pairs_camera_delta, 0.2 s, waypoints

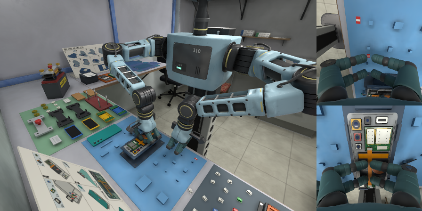R -52 156 641, 0 86 51, -74 -34 57, 2, tips 18 -10 107, 19 8 106, -19 9 106, -19 -9 107. L 83 183 618, -11 81 58, -61 41 -68, 6, tips 19 11 109, 19 -11 109, -19 -11 109, -19 11 109. Base. Camera 506, 0 -86 -52

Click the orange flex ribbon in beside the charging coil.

R: position x=-1 y=-10 z=-5 rotation rx=+0.2 ry=+0.4 rz=+0.2 grip=+14 thumb thumb_x=+0 thumb_y=-6 thumb_z=+3 index index_x=+0 index_y=+7 index_z=+4 middle middle_x=+0 middle_y=+5 middle_z=+3 ring ring_x=+0 ring_y=-6 ring_z=+2 | L: position x=+0 y=-1 z=+0 grip=-1 thumb thumb_x=+0 thumb_y=+0 thumb_z=+0 index index_x=+0 index_y=+0 index_z=-1 middle middle_x=+0 middle_y=+0 middle_z=+0 ring ring_x=+0 ring_y=+0 ring_z=+0 | base forward=+0 left=+0 turn_left=+0.0
